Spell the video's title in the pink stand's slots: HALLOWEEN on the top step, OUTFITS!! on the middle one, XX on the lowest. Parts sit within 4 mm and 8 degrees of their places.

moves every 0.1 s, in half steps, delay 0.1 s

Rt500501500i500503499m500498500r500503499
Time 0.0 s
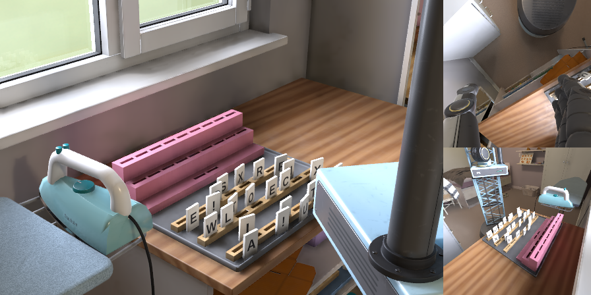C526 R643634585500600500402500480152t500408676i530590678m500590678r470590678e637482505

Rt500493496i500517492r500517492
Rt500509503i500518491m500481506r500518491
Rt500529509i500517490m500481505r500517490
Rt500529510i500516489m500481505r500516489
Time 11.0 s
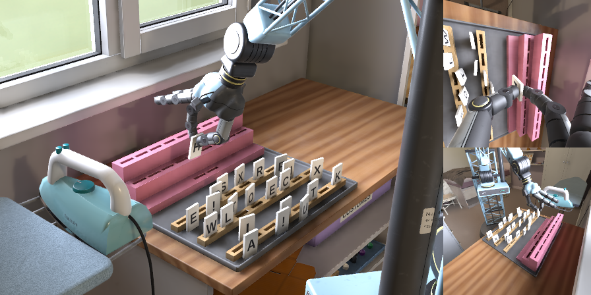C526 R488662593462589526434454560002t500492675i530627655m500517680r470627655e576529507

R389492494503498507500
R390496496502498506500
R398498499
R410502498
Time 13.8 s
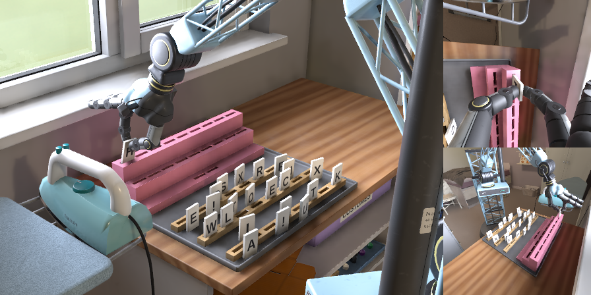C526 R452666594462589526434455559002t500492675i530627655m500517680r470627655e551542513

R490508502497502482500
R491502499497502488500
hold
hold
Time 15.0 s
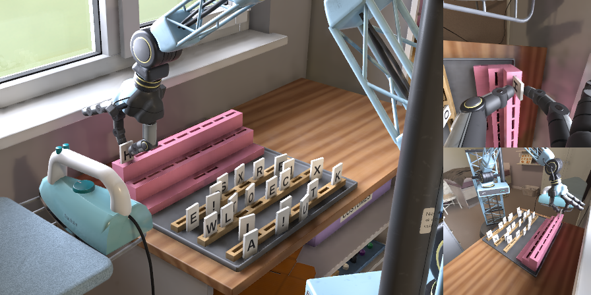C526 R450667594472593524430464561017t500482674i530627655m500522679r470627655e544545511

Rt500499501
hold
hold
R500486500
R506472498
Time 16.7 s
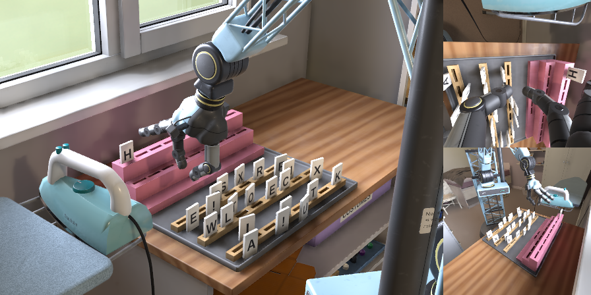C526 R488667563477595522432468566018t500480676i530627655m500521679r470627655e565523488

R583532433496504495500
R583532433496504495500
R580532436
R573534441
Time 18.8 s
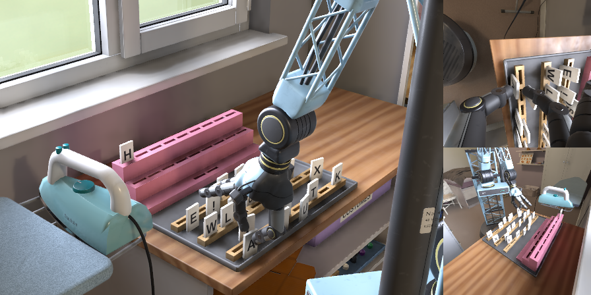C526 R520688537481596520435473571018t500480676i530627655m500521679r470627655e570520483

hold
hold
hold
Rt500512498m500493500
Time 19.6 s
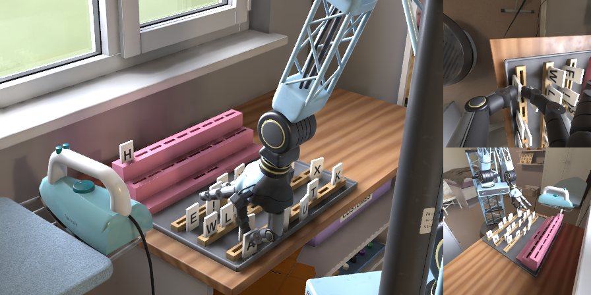C526 R520690536481596520436473571004t500488674i530627655m500515678r470627655e569521484

Rt500509498
Rt500511497
Rt500512496
Rt500511495
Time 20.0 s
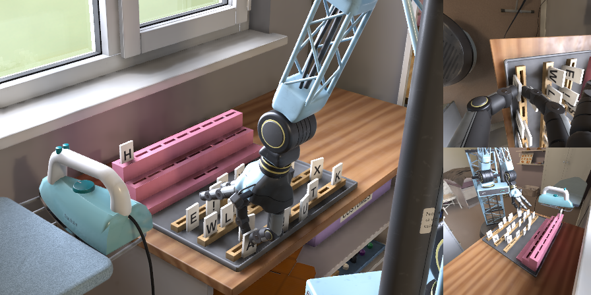C526 R520690536481596520436473571002t500490675i530627655m500515679r470627655e569521484

Rt500510494
hold
hold
R501482502
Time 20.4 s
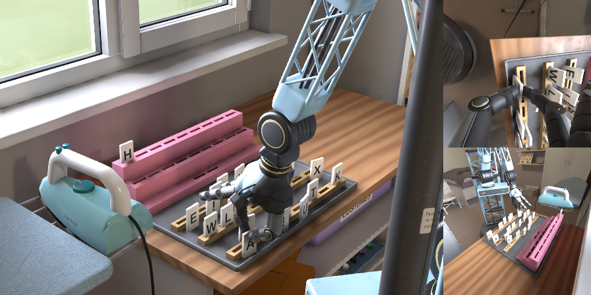C526 R520690536481596520436473571001t500492674i530627655m500517679r470627655e569521484

R499462503
R491438510501500502500
R480426524
R462426544501498502500
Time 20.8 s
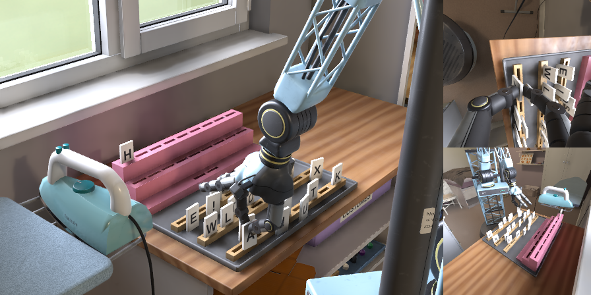C526 R519683537481596520436472571001t500492674i530627655m500517679r470627655e574518479

R446436562502496504500
R436450575503496507500
R432458581505496511500
R430466581507494512500
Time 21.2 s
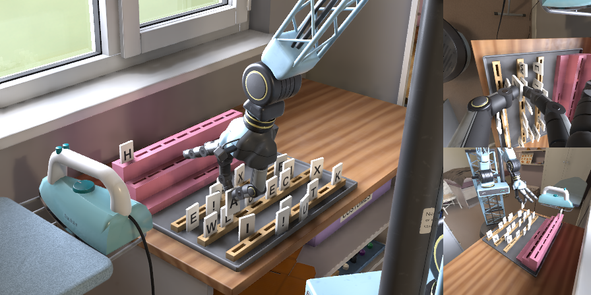C526 R509669549478595521435470570001t500492674i530627655m500517679r470627655e577517479

R430472581507494512500
R428478582507492512500
R428480582506492515500
R426484583506494515500
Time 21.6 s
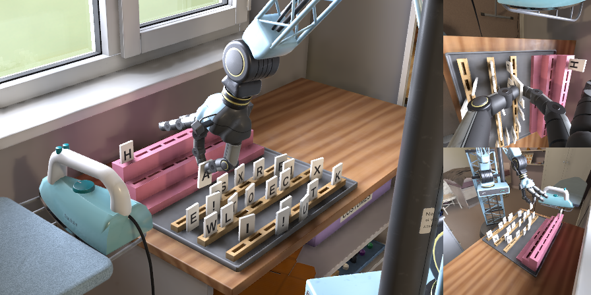C526 R494663566470592524435462565001t500492674i530627655m500517679r470627655e574521488

R426486583507494512500
R424490584507494512500
R424494582506496510500
R427500580506498508500
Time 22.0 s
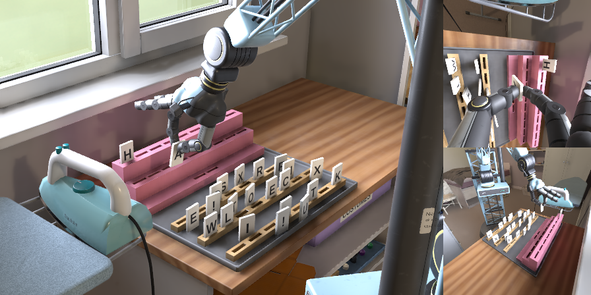C526 R479660583462589526435454560001t500492674i530627655m500517679r470627655e571528501

R429504573
R439510562
R452512550
R466512532
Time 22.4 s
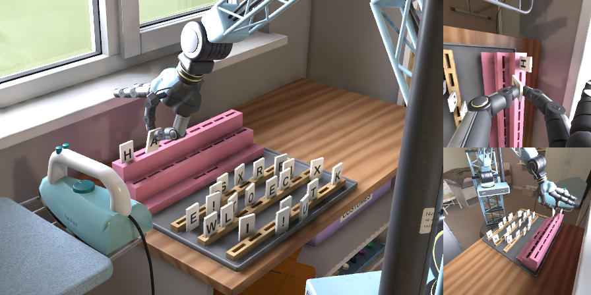C526 R465660598459587527436451559001t500492674i530627655m500517679r470627655e563537513

R482510518
R492508508501500502500
hold
hold
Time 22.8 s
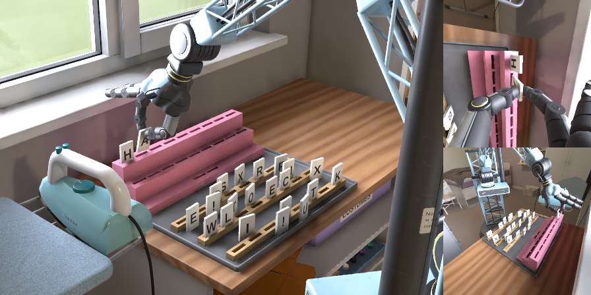C526 R460663603458587527436451559001t500492674i530627655m500517679r470627655e559541516

hold
hold
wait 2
R499500498
R498504496
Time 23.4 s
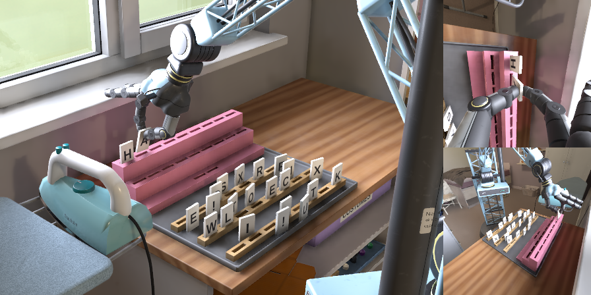C526 R460663603458587527436451559001t500492674i530627655m500517679r470627655e559541517

R498508496499498498500
R500510500
R501510502
R502508504
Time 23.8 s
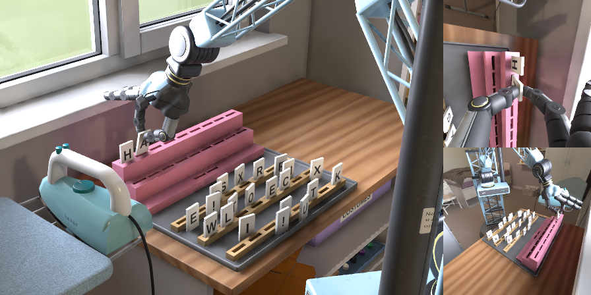C526 R459664602458587526435451558001t500492674i530627655m500517679r470627655e559542517

R499508503498500496500
R494508502498502490500
R489508500498502486500
R489506500497500482500
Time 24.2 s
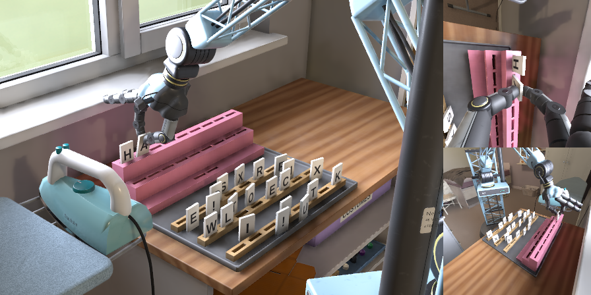C526 R459666603462589526433455559001t500492674i530627655m500517679r470627655e556543517

R490504502497500482500
R493504503496502486500
hold
hold
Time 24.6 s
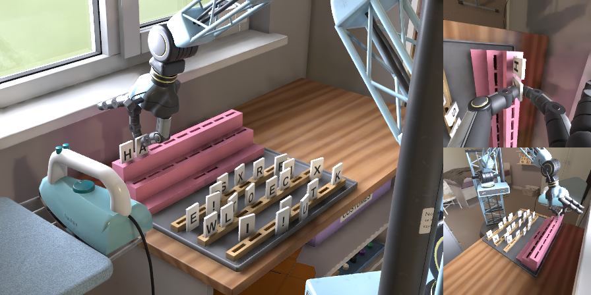C526 R457667603472593523430464561001t500492674i530627655m500517679r470627655e548546516

hold
Rt500494501m500500499
Rt500488501m500504500
Rm500505500
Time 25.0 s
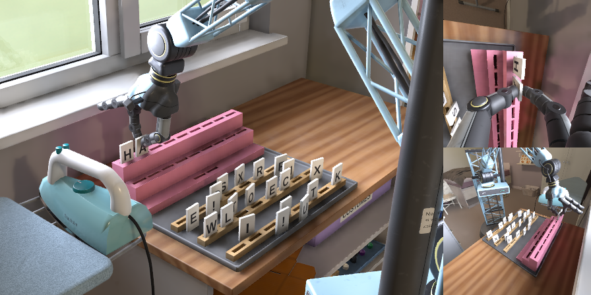C526 R457667603472593524430464561005t500489675i530627655m500517679r470627655e547546516

Rt500488500
Rt500494501m500501500
Rt500498501m500499499
Rm500499499
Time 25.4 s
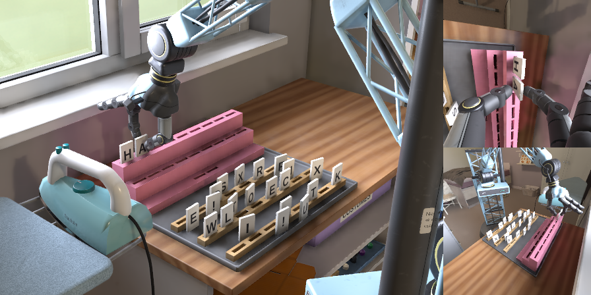C526 R457667603472593524430463561020t500478675i530627655m500521679r470627655e547546516

hold
Rt500501500
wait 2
R500486500
R503472497
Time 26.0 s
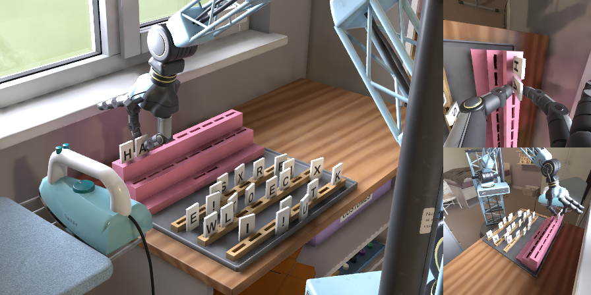C526 R457667603472593524430464561018t500479676i530627655m500520678r470627655e547546516

R521460483
R544464464
R565480447499498498500
R576502438497498497500
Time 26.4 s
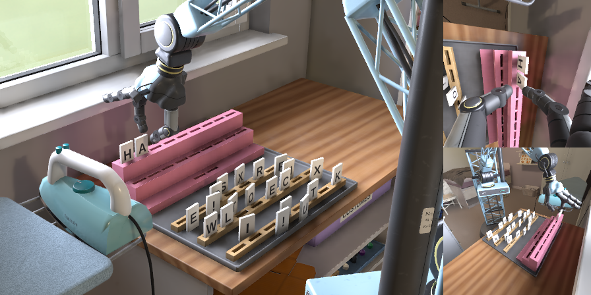C526 R463660599472593524430463561018t500479676i530627655m500520678r470627655e552541511

R581520434496500495500
R583526433495500493500
R580530432495500493500
R581534434493500494500
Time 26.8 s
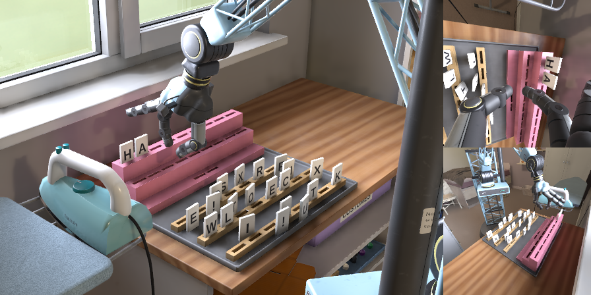C526 R479664585475594522428467561018t500479676i530627655m500520678r470627655e561532503

R580536436493500494500
R578538437
R574540439496500495500
R569540443
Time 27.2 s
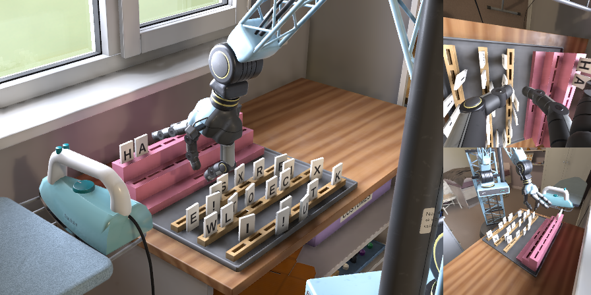C526 R496672572477595519427470562018t500479676i530627655m500520678r470627655e568527498

R557536455
R544532464
R527526476
R514520488
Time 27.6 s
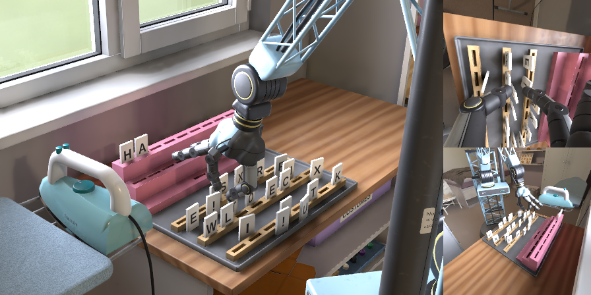C526 R506679562478596518427471562018t500479676i530627655m500520678r470627655e571524495

R506510498
R502504499
hold
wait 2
R502510499
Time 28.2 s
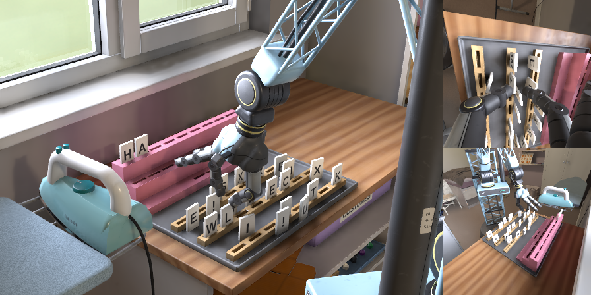C526 R507681562478596518427472562018t500479676i530627655m500520678r470627655e571525496

R502522499
R500530500499500498500
R500530500
R502526499
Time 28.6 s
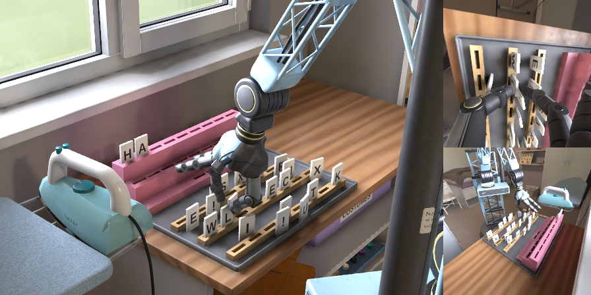C526 R508685562479596518427473562018t500479676i530627655m500520678r470627655e570526498

R502518499
hold
R500502500
hold
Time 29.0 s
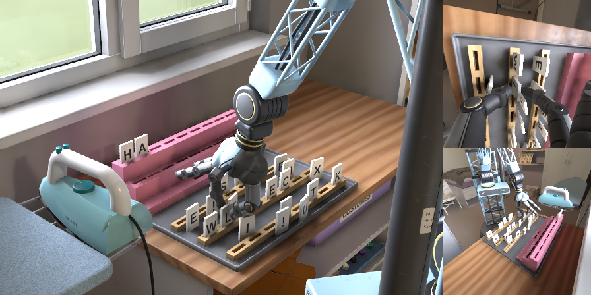C526 R508689561479596518427473562018t500479676i530627655m500520678r470627655e568528500

hold
Rt500512498m500492499
hold
Rm500492499
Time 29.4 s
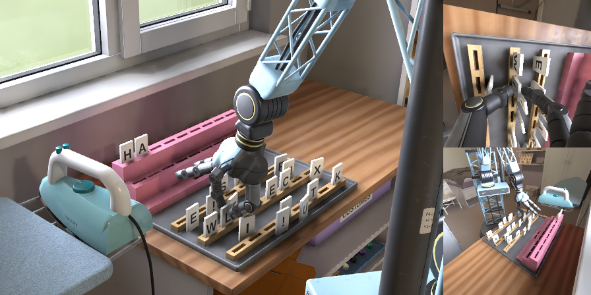C526 R508689562479596518427473562009t500484675i530627655m500517678r470627655e568528501

Rt500506499m500492499
Rt500508498
Rt500511496m500490497
Rt500513495m500489495
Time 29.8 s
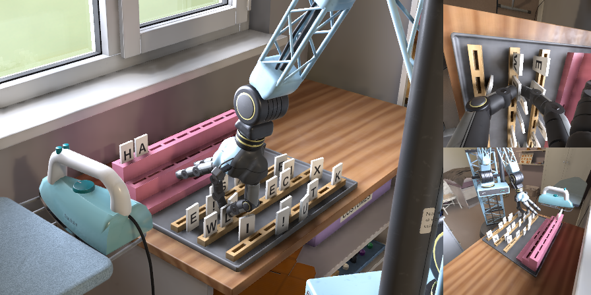C526 R508689562479596518427473562002t500489675i530627655m500514679r470627655e568528500

Rt500514495m500488495
hold
Rt500513494
hold
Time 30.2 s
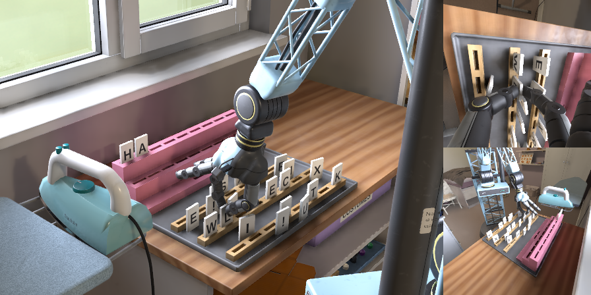C526 R508689562479596518427473562001t500492675i530627655m500516679r470627655e568528501

hold
R500478500
R500454500
R500424500501500502500
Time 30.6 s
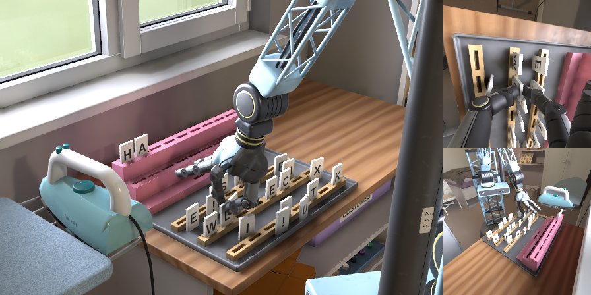C526 R508686562479596518427473562001t500492675i530627655m500517679r470627655e568527500

R497410503
R479412528502500506500
R460430554504500509500
R443454576504500514500
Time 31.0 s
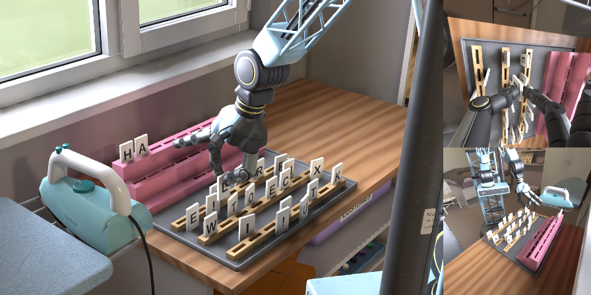C526 R505669565477595519428470562001t500492675i530627655m500517679r470627655e575522491

R434466586504500516500
R431474589507500517500
R429480590509500516500
R429486588509500516500
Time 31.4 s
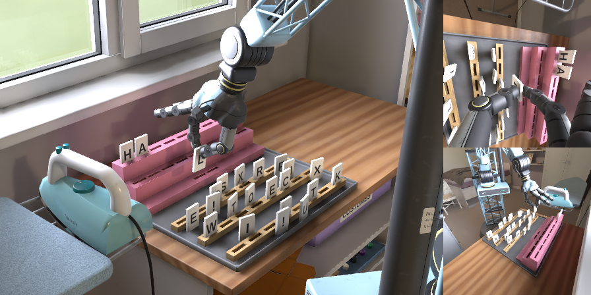C526 R492662582467592522431461561001t500492675i530627655m500517679r470627655e575525499

R427490589506500515500
R429494588505500513500
R431498585
R441506570504500505500
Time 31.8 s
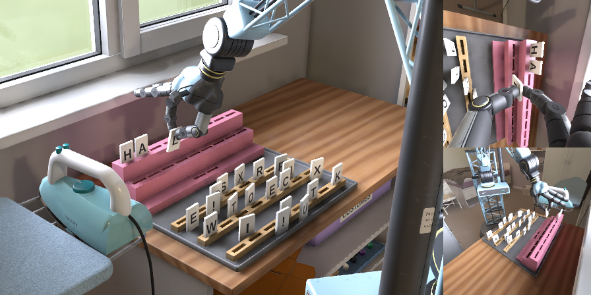C526 R477660601460588525434453559001t500492675i530627655m500517679r470627655e571533511

R451512555
R469516535
R482514518
R492510508
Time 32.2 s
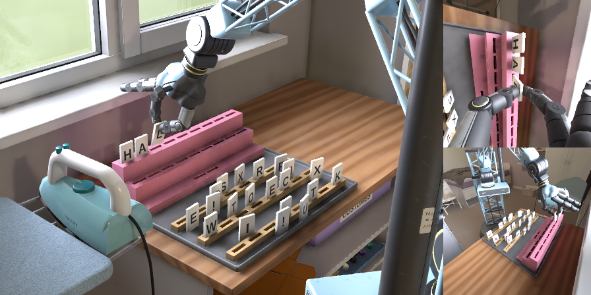C526 R468662611459587526435452559001t500492675i530627655m500517679r470627655e564542520

hold
hold
hold
hold
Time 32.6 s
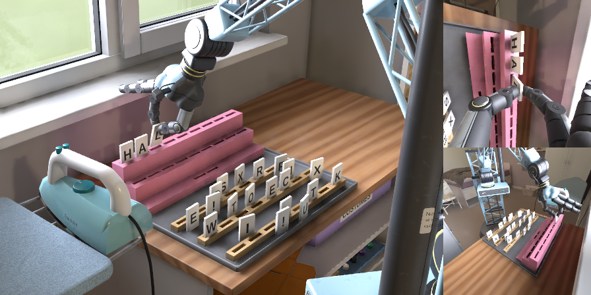C526 R467663611459587527435451558001t500492675i530627655m500517679r470627655e563543521

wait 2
R500500500
R498504501497500499500
R498506501497500497500
R501510502
R503510501
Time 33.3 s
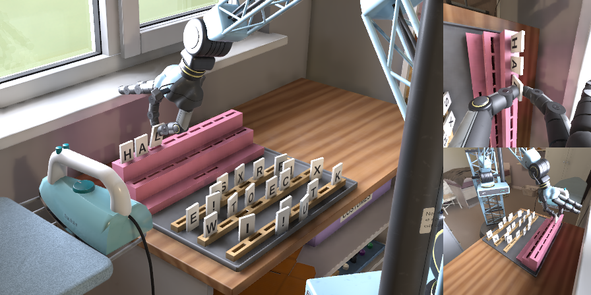C526 R467664612460588526435453559001t500492675i530627655m500517679r470627655e562543521

R503510503
R499508503498500496500
R494506502498502490500
R490506502496502486500
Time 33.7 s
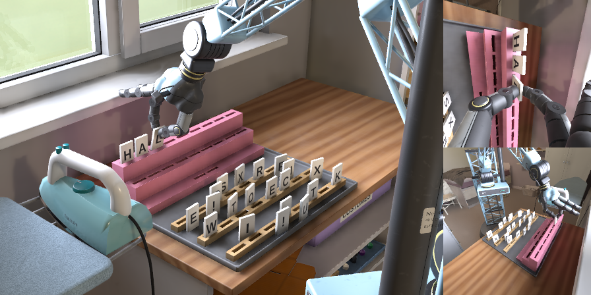C526 R467666612461589525434454559001t500492675i530627655m500517679r470627655e561545522

R487506501497500482500
R490506502496500480500
R492504501496500486500
hold
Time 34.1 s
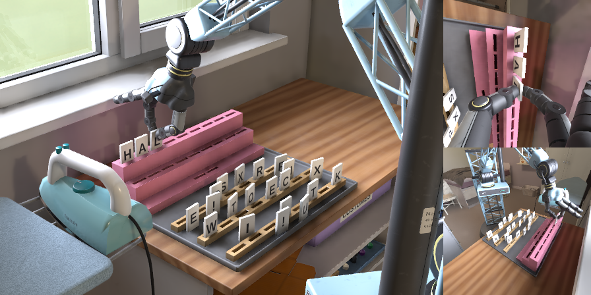C526 R465667612472593522429464561001t500492675i530627655m500517679r470627655e553548521

hold
R499498498502500499500
hold
hold
